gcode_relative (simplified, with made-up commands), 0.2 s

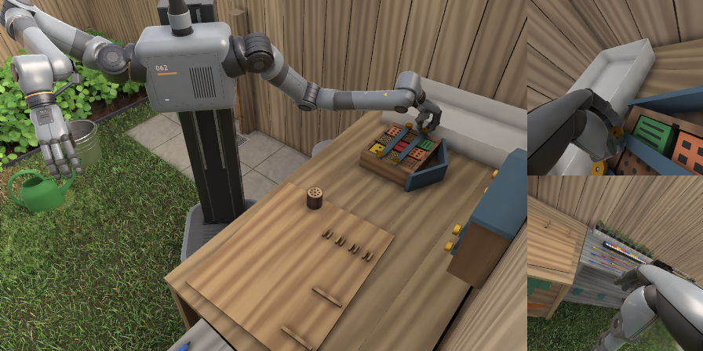R 450 -261 353, 0 1 -100, 94 34 0, 96, tips 17 -13 122, 29 106 123, 6 107 125, -18 107 121. L 99 816 100, 1 0 -100, 24 -97 0, 16, tips 17 -31 123, 25 -63 124, 6 -64 124, -13 -40 59. Base. Camera 1196 231 946, -73 -1 -68, 4 100 -5

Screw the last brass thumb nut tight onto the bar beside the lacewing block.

T2 G91 G1 X1.3 Y-1.9 Z-1.1 A-0.1 B-0.3 C-21.8 S0.4
T2 M100 (ring) 0.0 -1.0 -0.8
